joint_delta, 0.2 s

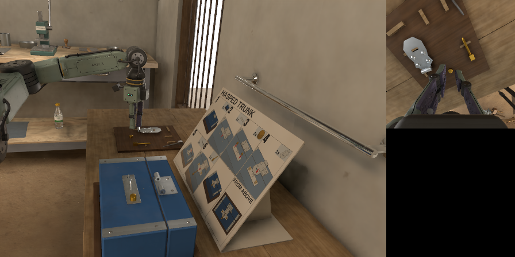R joints -91 95 79 89 -95 -101 32, 604 405 873, 0 0 -100, -50 -87 0, 21. Torso joints 592. Base. Camera 463 -650 1298, 31 87 -38, 95 -30 10

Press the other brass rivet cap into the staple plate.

R487483509512515511505500 B500500500
